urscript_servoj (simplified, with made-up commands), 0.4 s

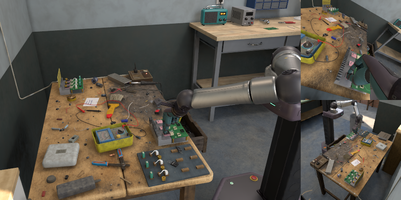R joints -53 85 -70 98 55 42 77, 555 -65 61, 22 -1 -98, -12 -99 -2, 0, tips 14 39 125, 16 57 125, 7 44 66, -10 42 59, -22 41 54. Torso joints 692. Base. Camera 860 867 714, -22 -86 -46, -97 25 -1
servoj([-0.9172, 1.4882, -1.2160, 1.7053, 0.9591, 0.7364, 1.3451])
rq_move(255)
set_thumb([0.014, 0.039, 0.125])
set_index([0.016, 0.057, 0.125])
set_middle([0.007, 0.044, 0.066])
set_ring([-0.010, 0.042, 0.059])
set_little([-0.022, 0.041, 0.054])
set_torso([0.692])
set_base([0.000, 0.000, 0.0000])

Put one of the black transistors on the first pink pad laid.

servoj([-0.9153, 1.4935, -1.2100, 1.7025, 0.9618, 0.7312, 1.3482])
set_thumb([0.015, 0.044, 0.123])
set_index([0.017, 0.052, 0.124])
set_middle([0.007, 0.044, 0.067])
set_base([0.000, 0.000, 0.0001])
